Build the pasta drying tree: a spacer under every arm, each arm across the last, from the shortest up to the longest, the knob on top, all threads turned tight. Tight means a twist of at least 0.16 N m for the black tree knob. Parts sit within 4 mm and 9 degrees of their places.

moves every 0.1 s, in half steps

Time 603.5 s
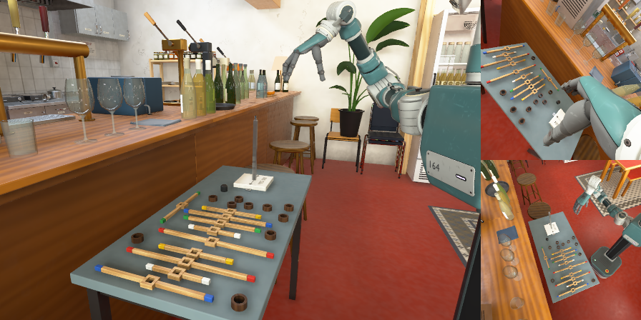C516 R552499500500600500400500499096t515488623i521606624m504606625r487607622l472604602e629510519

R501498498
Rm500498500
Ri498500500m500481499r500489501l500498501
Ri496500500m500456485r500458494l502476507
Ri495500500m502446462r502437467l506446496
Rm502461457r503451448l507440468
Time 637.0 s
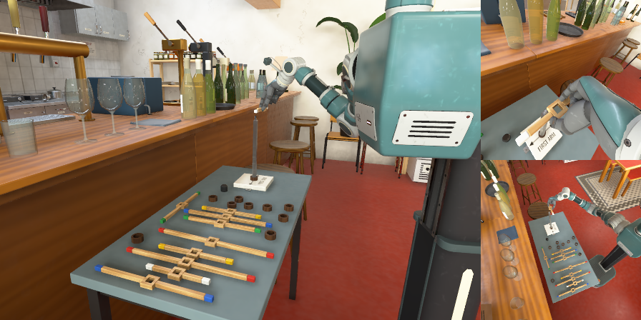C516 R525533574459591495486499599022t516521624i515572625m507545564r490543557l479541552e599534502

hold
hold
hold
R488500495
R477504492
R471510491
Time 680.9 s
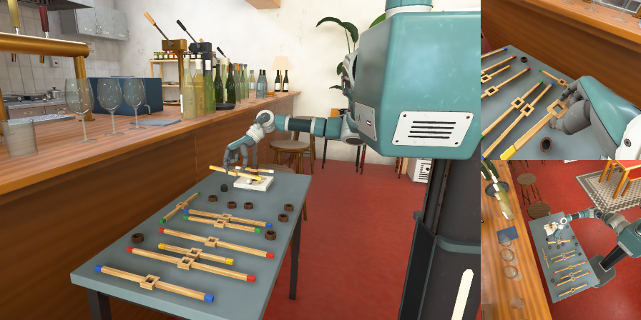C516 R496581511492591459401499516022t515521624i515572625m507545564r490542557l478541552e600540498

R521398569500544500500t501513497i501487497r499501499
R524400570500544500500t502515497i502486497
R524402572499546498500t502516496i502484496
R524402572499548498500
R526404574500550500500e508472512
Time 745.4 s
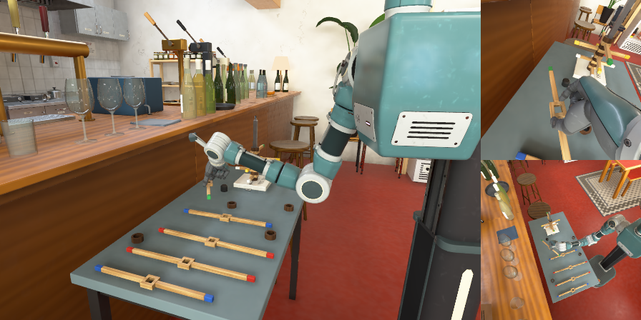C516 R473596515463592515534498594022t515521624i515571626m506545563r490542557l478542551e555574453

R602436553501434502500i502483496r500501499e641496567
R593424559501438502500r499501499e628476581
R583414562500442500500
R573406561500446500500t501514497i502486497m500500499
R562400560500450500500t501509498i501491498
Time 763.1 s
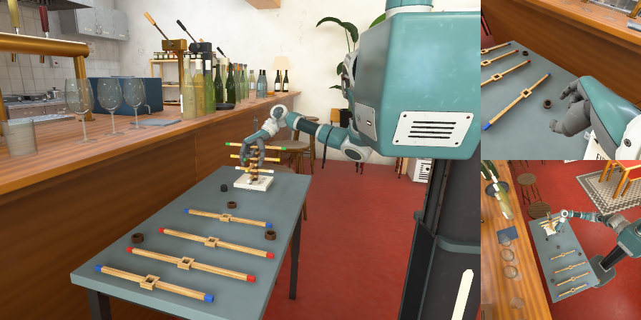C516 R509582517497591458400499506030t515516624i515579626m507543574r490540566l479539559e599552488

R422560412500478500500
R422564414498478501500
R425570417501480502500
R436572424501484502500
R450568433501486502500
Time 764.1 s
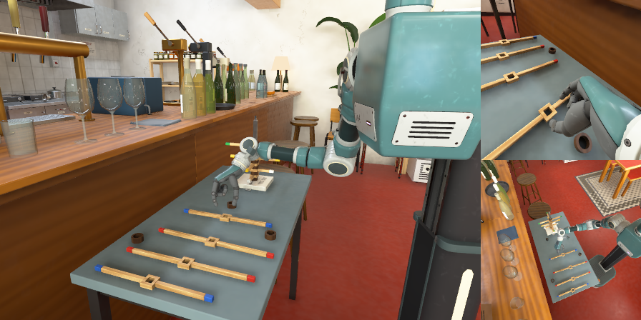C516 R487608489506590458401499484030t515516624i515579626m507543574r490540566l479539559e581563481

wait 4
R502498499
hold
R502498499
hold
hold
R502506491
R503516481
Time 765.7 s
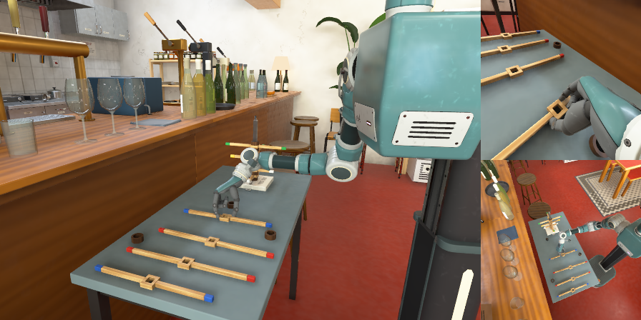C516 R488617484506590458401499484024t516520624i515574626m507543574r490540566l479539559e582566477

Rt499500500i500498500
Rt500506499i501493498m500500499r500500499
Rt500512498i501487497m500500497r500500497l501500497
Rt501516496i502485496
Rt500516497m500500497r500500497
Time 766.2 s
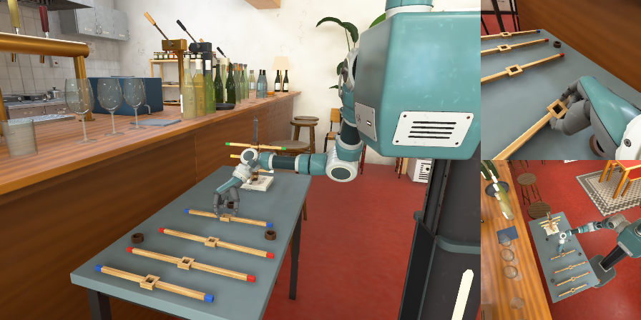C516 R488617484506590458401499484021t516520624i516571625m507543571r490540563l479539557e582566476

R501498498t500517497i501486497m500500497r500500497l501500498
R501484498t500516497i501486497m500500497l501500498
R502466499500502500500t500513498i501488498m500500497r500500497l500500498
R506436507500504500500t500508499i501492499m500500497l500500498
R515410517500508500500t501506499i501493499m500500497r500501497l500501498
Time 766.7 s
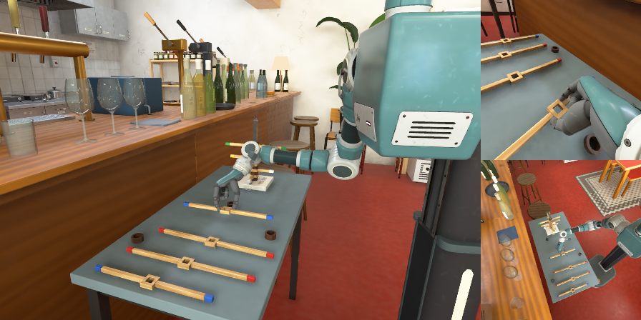C516 R489608486505591458401499486022t515521624i515571626m507544566r490540559l479539554e584564478

R529394536501516502500t501507499
R542390553500524500500t501508499m500501498l500501499
R547390566500528500500t501510498i501490498r499501499l500501499
R547392572500532500500t501511498i501489498
R545396575500534500500t501513497i501487497m500501499r500501499l500501499
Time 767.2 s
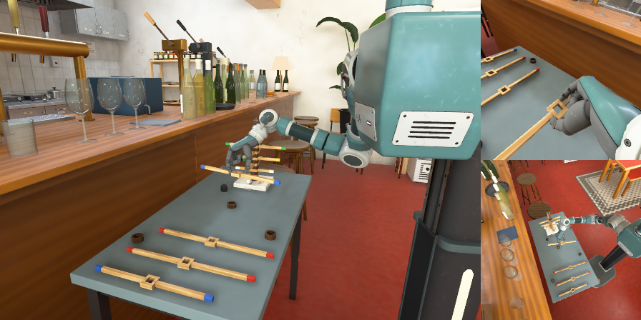C516 R499579503494591459401499511022t515521624i515571625m507545564r490541557l478541552e596557485

R544396575500536500500t501514497i502486497r500501499
R540396576500538500500t501516497i502484496
R538396577499540498500r500501499
R534396578499544498500t501517497i502483496
R531398581500548500500
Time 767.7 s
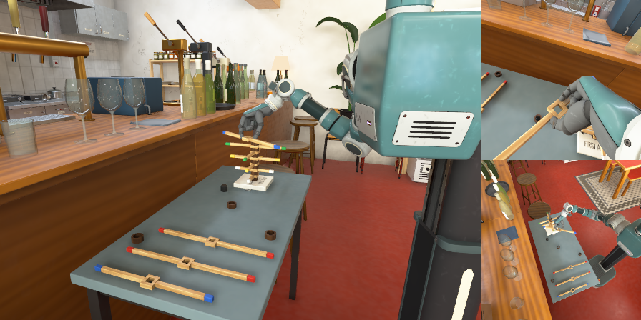C516 R509552524479591464412499548022t515521624i515571625m507545563r490543556l478542551e601549491

R528402586500552500500
R529408590500556500500
R528422594500562500500
R528438596502566499500
R533460597502568499500
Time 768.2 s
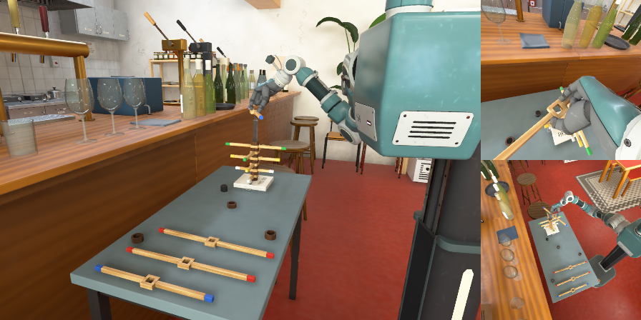C516 R517532550463591480451499587022t515521625i515571625m507545563r490543556l478542551e599540498

R535480598500566500500
R537500596500552500500
R535514590501538498500
R527518567501522498500
R517516541
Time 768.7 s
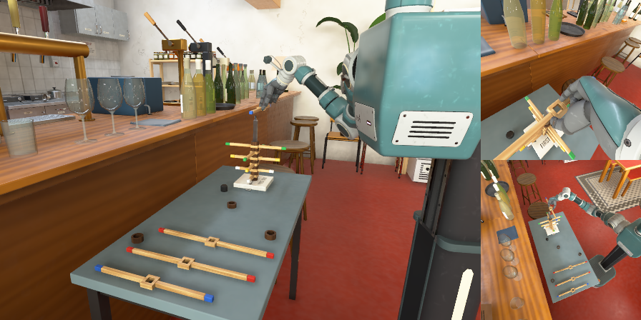C516 R525533572459591494485500599022t515521625i515571625m507545563r490543556l478542551e597536501

R509508516502502499500t501514497i503486497
Rt500509498i501491498
R499500496t500508499i501492499
Rm500499501
Rr500500501
Rl500500501
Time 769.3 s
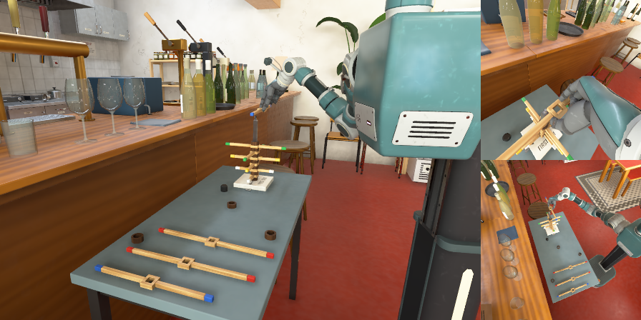C516 R526534574459591495486499599022t515521625i515571626m507544564r490543557l478542551e597536501

R501500498
hold
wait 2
R488502495
R477504492498502499500
R469508492498504499500
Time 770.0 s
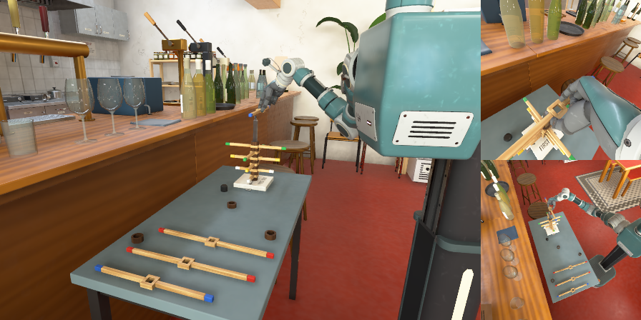C516 R523534573460591494486500599022t514521625i515571626m507544564r490543557l478542552e596536502

R467514493498504499500e494488508
R479528493e500498500
R495540495e504512493
R501542498
R501540498t502508498
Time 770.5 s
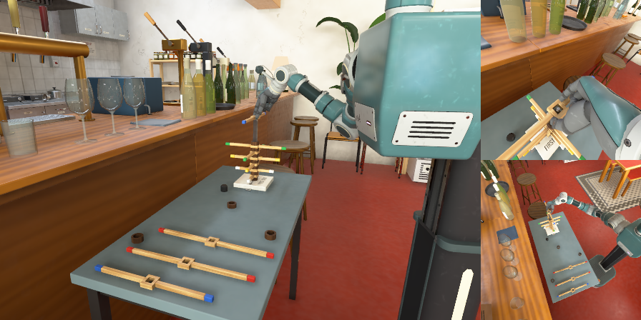C516 R519543573460592494488501599022t514521625i515571626m507544564r490543557l478542552e596537501

R501546498
R501562498
R501574498
R501576498
R501562498e506518484
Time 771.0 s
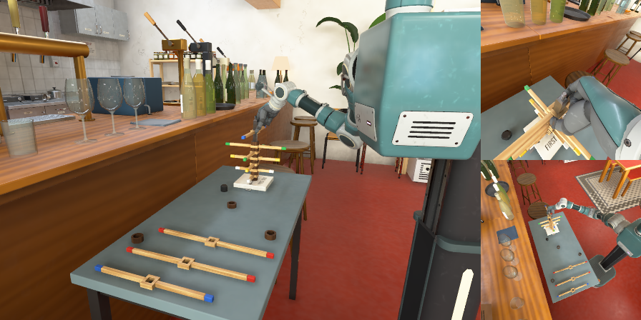C516 R519560572460592494488501599022t516521624i515571626m507544564r490543557l478542552e598544496

R499542498t500506499i500494499
R501526498t500502500i500498500
R501518496t500499500i500501500
R501510496i500501500
Rt500498500i500502500
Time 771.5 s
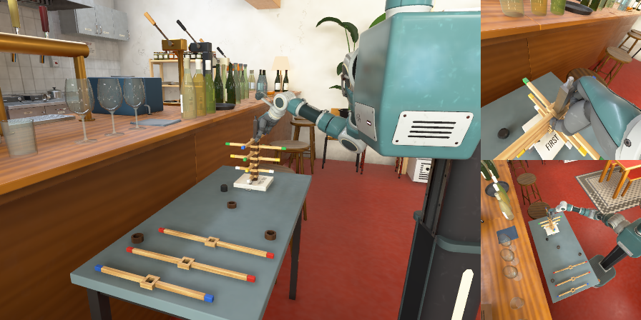C516 R519567572460592494488501599025t515519624i515573626m507544564r490543557l478542552e598546494

Rt500498500i500502500
Rt500495500i500506500m500500502r500499501l500499501
Rt500496500m500499505r500498504l500498503
Rt500498500i500503499m500500506r500499504l500500503
R502496499m500500506l501499505
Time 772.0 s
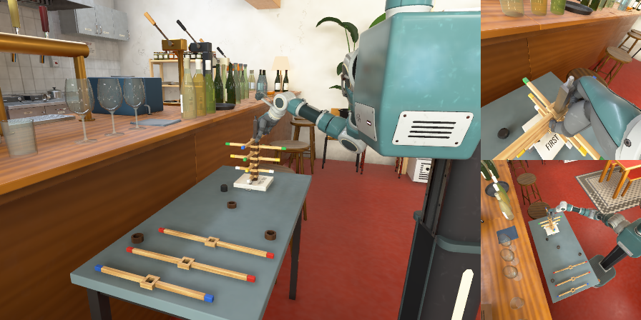C516 R519567572460592494488501599032t515515624i515579625m507544570r490541561l478541555e598546494

R502484499i500499500m500500505r500500502
R506472498r500500502
R521466500r500500502l500500502
R540466501t500503500i500498500m499500501r500499503
R553472498t500505500i501495500
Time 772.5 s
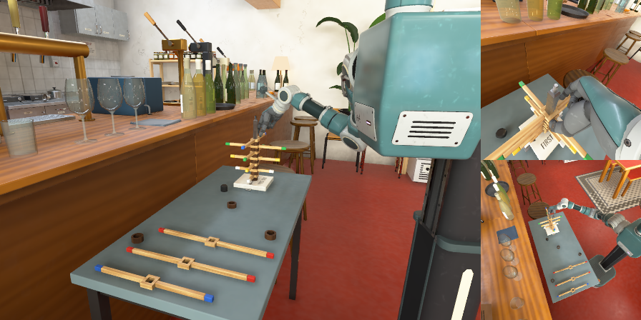C516 R525560573460592494488501599029t515516624i515577626m506544574r490540565l478540559e600545494

R557484488500502500500t500502500i500499500
R540498466500504500500r500500501
R520512443500506500500i500501500
R496526416e525532456
R480538398500504500500e523538448
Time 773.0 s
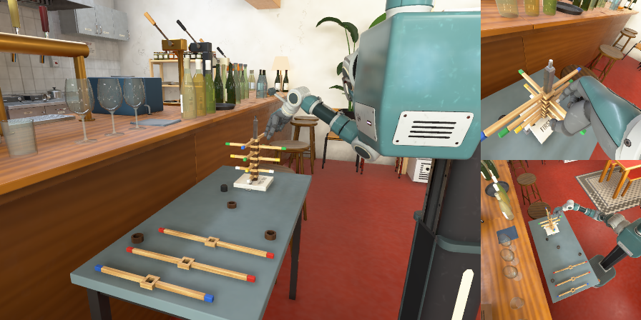C516 R530563559460592496492501600027t515517624i515576626m506544574r490540566l478540560e607551485

R469548386e515542442
R464554385500498500500e510542439
R461560388500492500500e508536440
R458564393500486500500e507532442
R450572402500482500500e503526451
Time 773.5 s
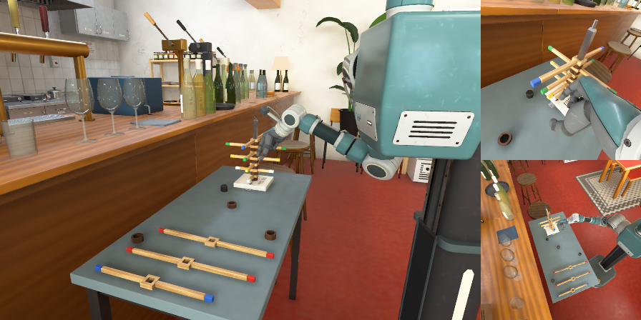C516 R520578530461592495486500599027t515517624i515576626m506544574r490540566l478540560e610561469

R445578412500476500500
R437584428501472502500
R432590442501470502500
R434586456501472502500
R443576468500478500500
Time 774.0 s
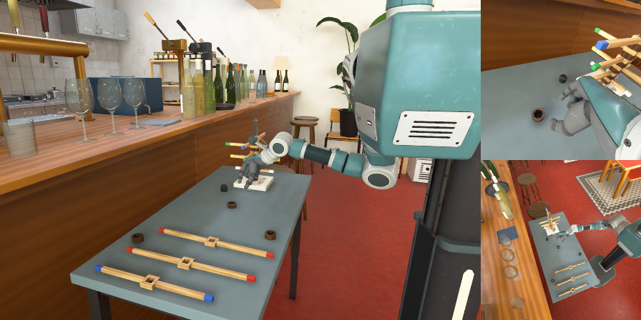C516 R504599515462592486464499593028t515517624i515576626m506544574r490540566l478540560e607566462

R462556482500488500500
R478536489
R492516494
hold
hold
hold
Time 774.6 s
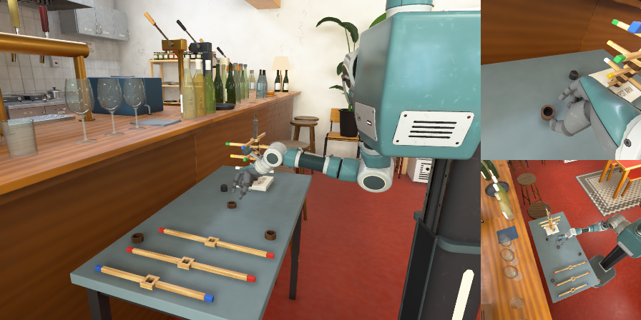C516 R499608512463592484459499591028t515517624i515576626m506544574r490540566l478540560e602568461

hold
R500498500
R501498502
hold
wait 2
R494508493
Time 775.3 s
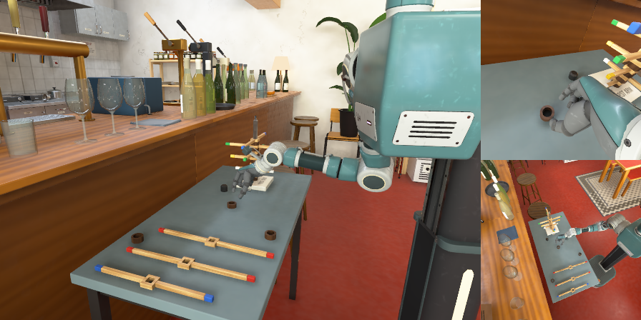C516 R498608512463592484459499591028t515517624i515576626m506544574r490540566l478540560e602568462

R487518489
R479530485
R477538484t500503500i500497500
R486538487t500505500i500494500
R496528495
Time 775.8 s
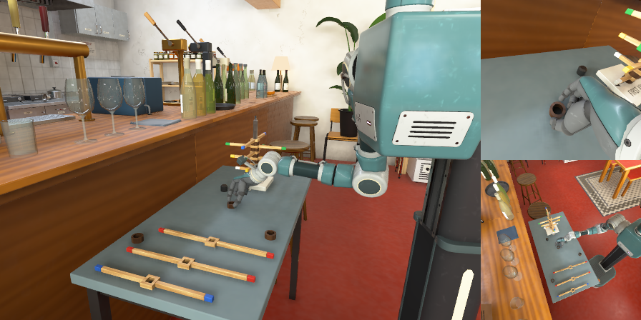C516 R494617509463592484459499591022t515521624i515573626m506544574r490540566l478540560e598571459

R501514498t500504500i500494500
R501504498t500504500i500494500
Rt500499500i500498500
Rt500505499i500493498m500500499r500500499l501500499
Rt500511498i501488497m501500497r500500497l501500498
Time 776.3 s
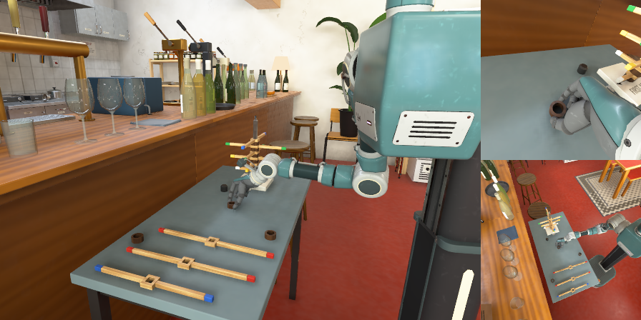C516 R494618509463592484459499591019t515522624i515568625m506544573r490540565l479540559e597571458

Rt501516496i502485495l501500497
R499498498t501516496i502486496m500500497r500500497
R499486498t500513498i501490498m500500497r500500497l500500498
R500466500t499508499i500494499m500500497r500500497l500500498e507492517
R502436499t500507499m500500497r500500497l500500498
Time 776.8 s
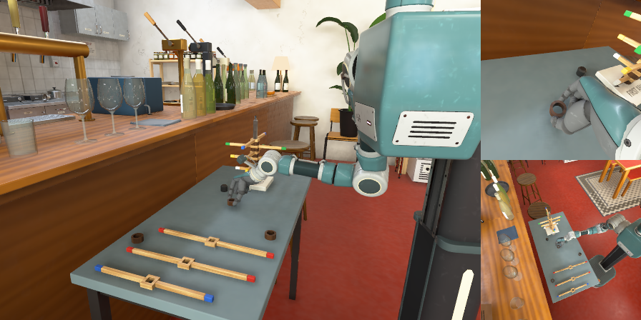C516 R494613510463592484459499591018t515523624i515569625m507544568r490540561l479540555e598571459

R506410498500504500500m500500497l500501498
R512386499500510500500m500500497r500501498l500501498
R519372501500514500500t500508498i501492498m500501498l500501498
R523368508500518500500t501510498i502490498m500501498r499501498l500501498
R526370520500520500500t501512498i502489498m500501498e480488541
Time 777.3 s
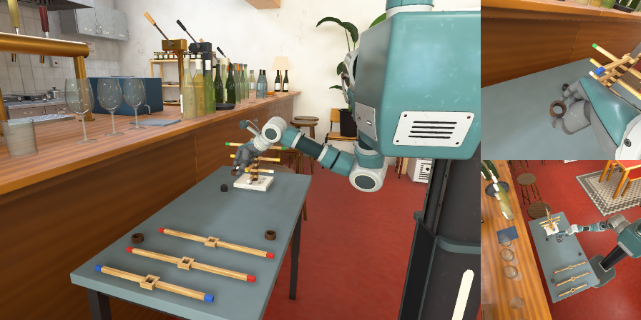C516 R498582511461591489471499596019t515523624i515568625m507545564r490541558l478541552e598569464

R527374536500520500500t501513497i502487497r500501499e474482555
R528378550500520500500t501515496i502485496l500500499e468474563
R530386562500520500500t501516496i502484495r500501499e465468568
R530394571500520500500t501513497i502486496r499501499
R532402580500518500500t500512497i501488497r499501499
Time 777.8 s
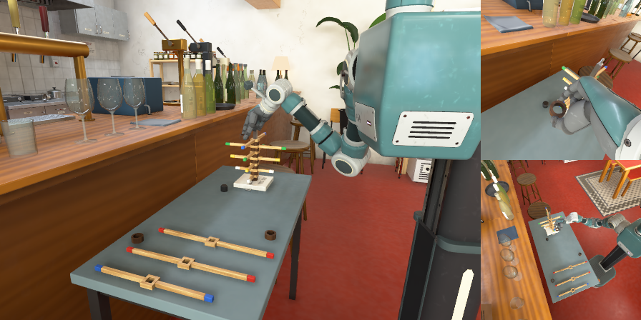C516 R506552528459591496489499599018t515523624i515568625m507545563r490542556l478542551e590562480

R533406589502518499500t500507499i501493499
R535416596502518499500r500501500
R537428604500518500500m500500501l501500501
R541446611500516500500r500500501e492448548
R542462613502516499500t500508498i501492498e501452541
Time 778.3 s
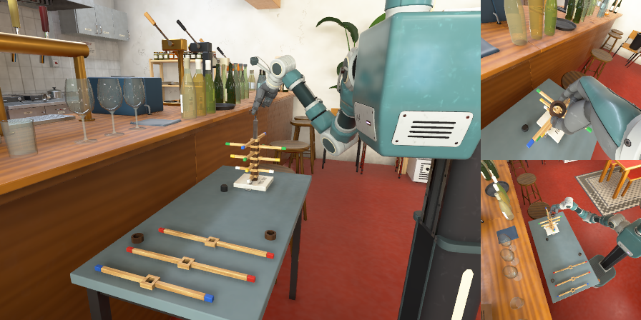C516 R516533555459591502504500600019t515523624i515569626m507545564r490543557l478542552e584549495

R542484607502514499500t500510498i501490498
R538502593502510499500t500512497i501489497m500500499r500500499
R528510565t501513497i502487497l500500499
R517510539t501515497i502486496r500501499
R508506514t501516497i502484496
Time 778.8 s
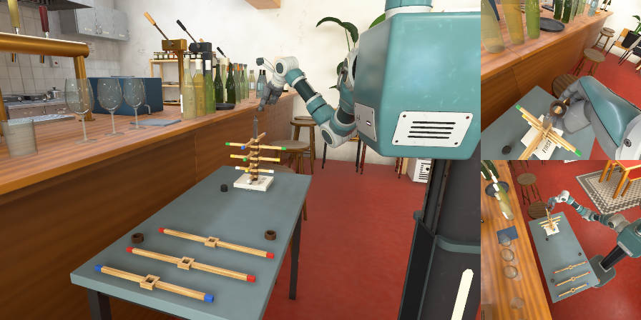C516 R523534574459591504509500600018t515523624i516568625m507545563r490543556l478542551e584543500

Rt501511498i501489498
R501500498t501507499i501493499
Rl500500501
R499500498m500500501r500500501
R492502492
R484504488
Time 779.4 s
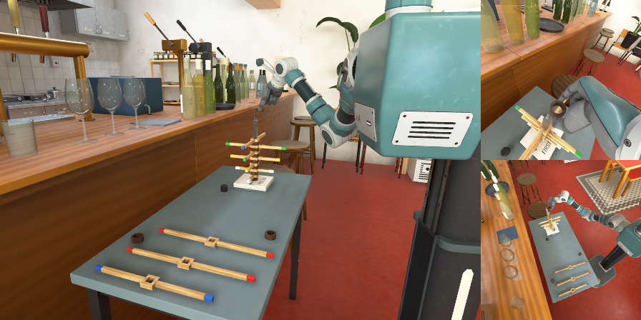C516 R522535574460591505509499600019t515523624i516569626m507545564r490543557l478542552e584544500

R480512487
R480520489
R489528491
R496534495
R501536498
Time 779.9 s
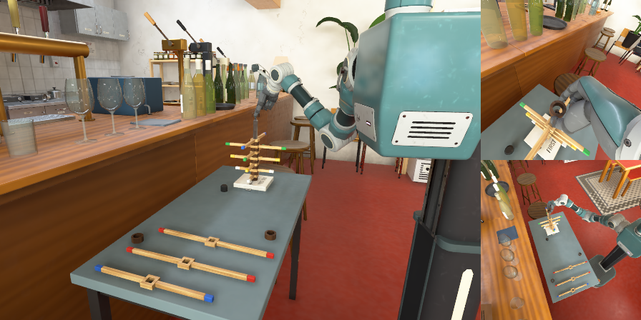C516 R518541572460591505509499600019t515523624i516569626m507545564r490543557l478542552e583547497

R501536498498500501500e509512487
R501544498e510516485
R501556498e511524478
R501564498
R501564498
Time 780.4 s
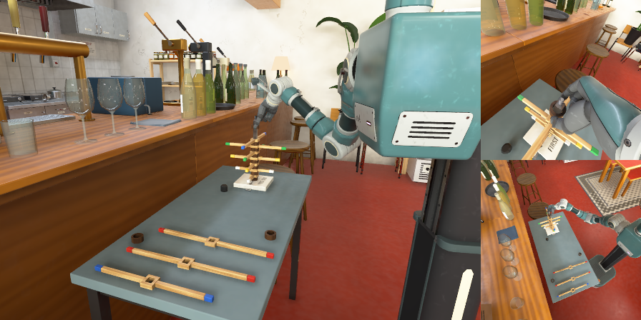C516 R518555572460591504509500600019t515523624i516569626m507545564r490543557l478542552e585552492

R501552498
R501534498t500506499i500494499
R501520498t500502500i500498500
R501514498t500499500i500501500
R501508498t500499500
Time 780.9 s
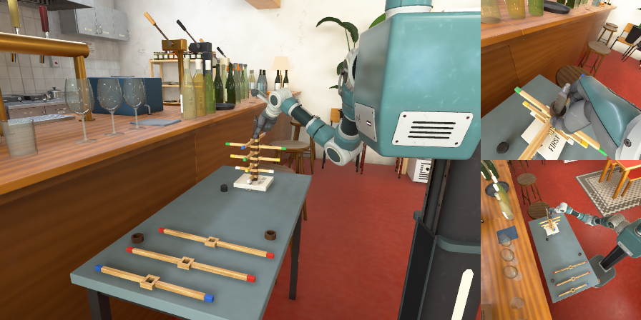C516 R519564572460591504509500600020t515522625i515570626m507545564r490543557l478542552e586556488

Rt500498500i500502500
Rt500498500i500502500
Rt500494500i500506500m500500502r500499501l500499501
Rt500496500m500499505r500498504l501498503
Rt500498500m500499507r500500504l500499502
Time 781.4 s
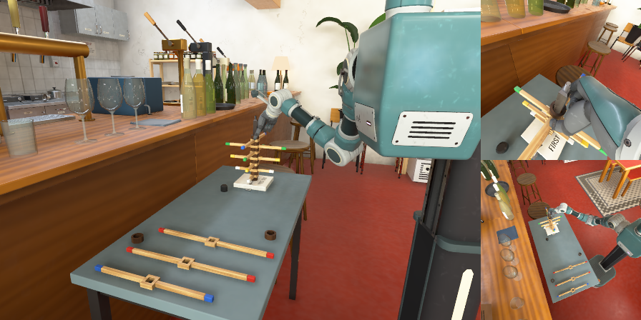C516 R519565572460591504509500600028t515517625i515575626m507545566r490542559l478540553e586556488

Rm500499506r500500504l501499505
R501498496m500500505r500500503
Rt500501500l501499504
Rr500500502l500500502
R501498498
Rr500499501l500500501
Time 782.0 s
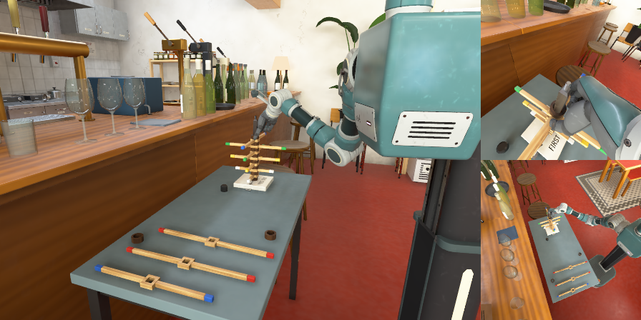C516 R519565572460591504509500600028t515517625i515576626m507544574r490542564l478539559e586556488

R508494498t500498500i500502500r500499501
R517486495
R534478489r500499501
R552474477
R553478458500498500500
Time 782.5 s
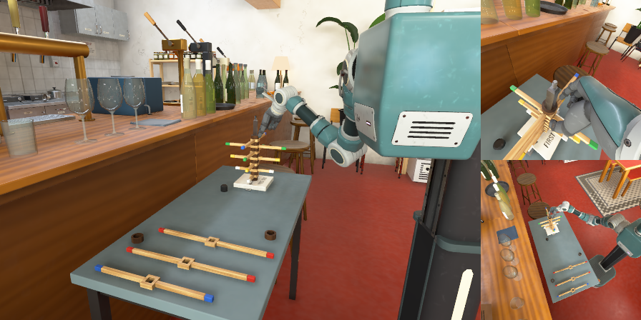C516 R525561570460591504510500600030t515516625i515578626m507544574r490540566l478539560e590557487

R536486436500496500500e539518467
R511498412500496500500e532524458
R488508389500494500500
R468514378500492500500
R455518375499490498500
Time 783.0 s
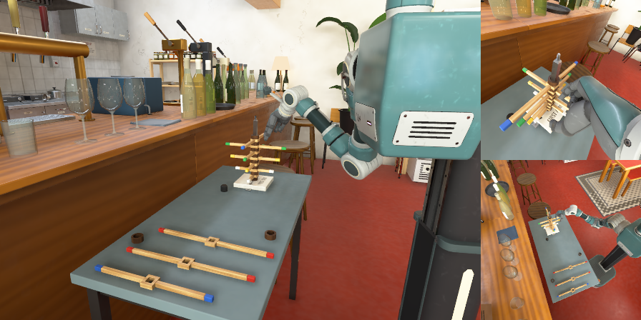C516 R527561546459591503505499600030t515516625i515578626m507544574r490540566l478539560e597564474

R446522378499488498500
R440524382498486501500e495522460
R437524385498486501500e492518465
R436526387500486500500e487518466
R432528388500486500500e478520467
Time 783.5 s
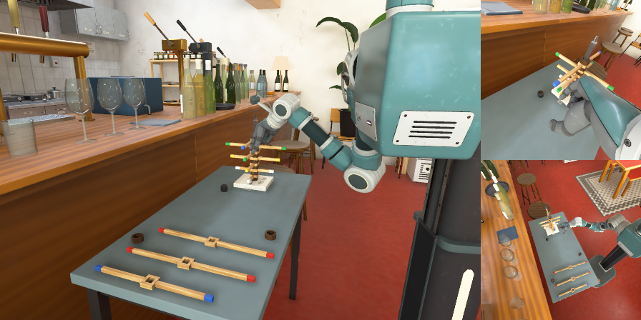C516 R511567515460592499494498600030t515516625i515578626m507544574r490540566l478539560e595570463

R432528388498484501500e474520468
R432528388498482501500e473518468
R432530390500482500500e471516469
R432530390500482500500e468516467
R434532389498482501500e468516465
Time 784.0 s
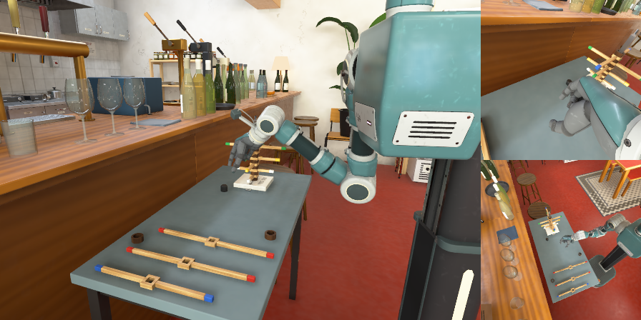C516 R492575486461592493479498598030t515516625i515578626m507544574r490540566l478539560e586575454

R436532389499482502500e469514463
R440532388501480502500e470510475
R441534385500480500500e469504494
R443536385498480501500e468502496
R448538386498480501500e464500504
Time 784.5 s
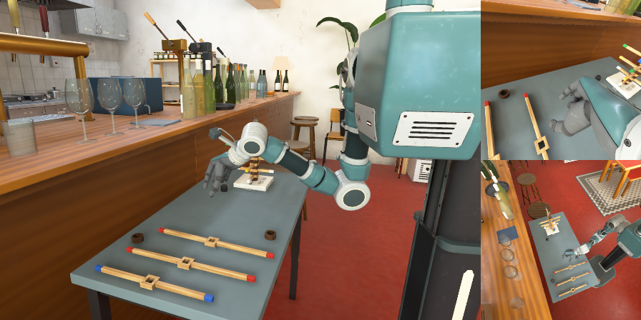C516 R475584456462592487462498593030t515516625i515578626m507544574r490540566l478539560e577577449

R449538383498480501500e460500499
R451538383500478500500e451498503
R451540383500478500500e448498493
R452544387498478501500e443496497
R452546387498480501500e435490503
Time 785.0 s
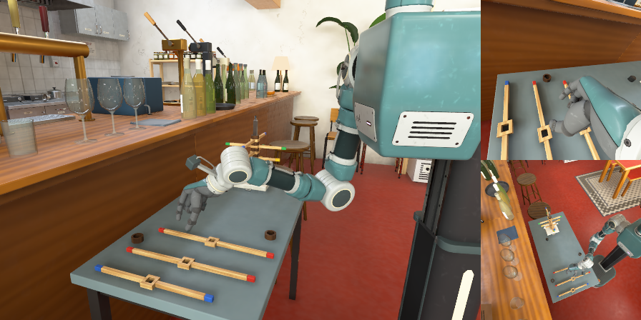C516 R460594425465592480445498584030t515516625i515578626m507544574r490540566l478539560e564577448

R457550396500482500500e430484509
R460552409500484500500e437486499
R469546434498488499500e459492486
R481534460498494499500e479498483
R491520482
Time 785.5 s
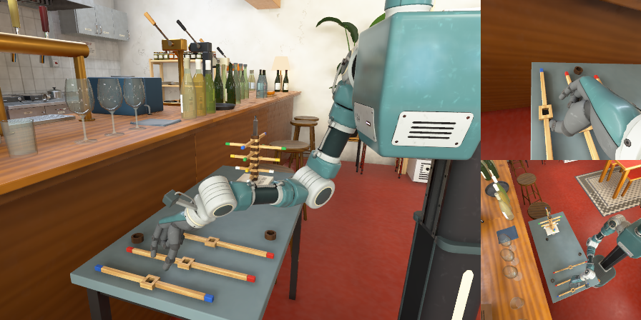C516 R451606405468592476435498576030t515516625i515578626m507544574r490540566l478539560e551575446

R498508492
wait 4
R502500499
hold
R500500500
hold
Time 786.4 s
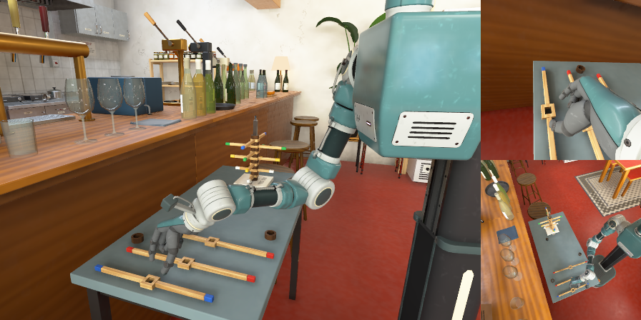C516 R450608404468592476435498576030t515516625i515578626m507544574r490540566l478539560e551575445

hold
hold
R496508493
R489518489501498502500
R483528484
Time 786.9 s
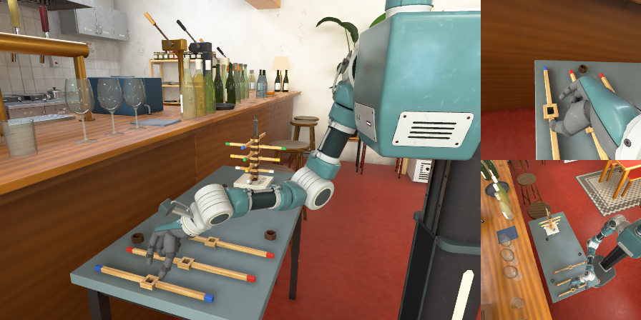C516 R448610403468592476435498576030t515516625i515578626m507544574r490540566l478539560e550575444

R481534483t500504500i500496500
R488534487t500506500i500494500
R496528495i500493500
Rt500505500i500493500
R502504499t500500499i500497499
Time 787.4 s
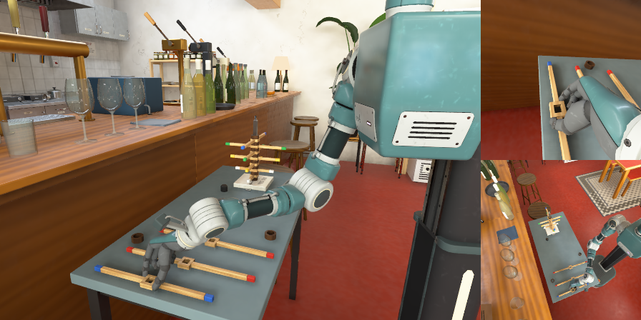C516 R446617401468591475435497576023t516519624i515572626m507544574r490540566l478539560e548575441

Rt500506499i501492498r500500499l500500499
Rt500513498i501486497m500500497r500500497l501500497
Rt500518496i502483496
Rm500500497r500500497l501501497
R502500499m500500497r500500497
R502490499i502484496m500500497r500500497l501500498
